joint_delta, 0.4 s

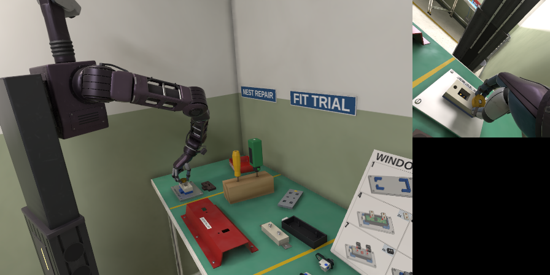R joints 73 21 -124 69 -51 61 56, 393 -79 51, 1 -1 -100, -89 45 -1, 21, tips 11 22 104, 21 55 105, 6 57 105, -8 35 48, -18 35 43. Torso joints 801. Base. Camera -308 -937 549, 68 67 -28, 67 -73 -11

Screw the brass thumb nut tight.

R518615467651563207774485t507532486i497485495m499484494r500500500l500500500 B500500500
